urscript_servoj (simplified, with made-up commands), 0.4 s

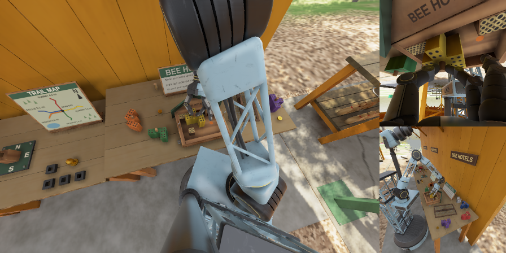R joints -67 33 -37 116 31 76 92, 365 326 117, -56 -10 -82, 15 -99 2, 9, tips 0 -18 174, 30 96 176, 0 14 176, -30 95 176. Torso joints 451. Base. Camera -3 224 759, 39 14 -91, 34 -94 0
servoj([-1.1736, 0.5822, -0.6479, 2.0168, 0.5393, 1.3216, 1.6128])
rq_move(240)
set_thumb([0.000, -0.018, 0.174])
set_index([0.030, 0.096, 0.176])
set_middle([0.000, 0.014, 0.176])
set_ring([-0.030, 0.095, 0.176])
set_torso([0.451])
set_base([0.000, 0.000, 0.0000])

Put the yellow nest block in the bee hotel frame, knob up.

servoj([-1.1672, 0.5965, -0.6404, 2.0214, 0.5493, 1.3011, 1.6024])
rq_move(255)
set_thumb([0.000, 0.004, 0.164])
set_middle([0.000, -0.019, 0.158])
